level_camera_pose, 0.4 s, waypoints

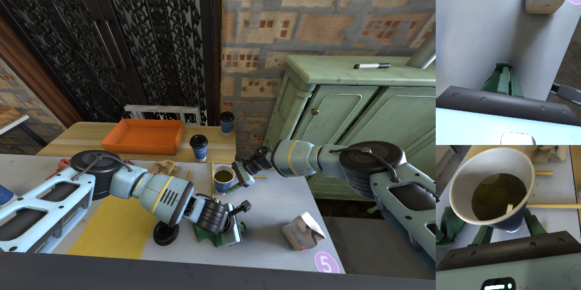R 32 580 332, -76 61 -22, -29 -1 96, 62. L 84 593 158, 50 86 8, 16 -1 -99, 2. Base. Head 3 45. Camera 629, 0 71 71, 100 0 0
R508645333424561478471499596062 L521648289550586508516499401002 B500500500 E500500

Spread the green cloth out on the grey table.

R508645333424561478471499596052 L521648289550586508516499401015
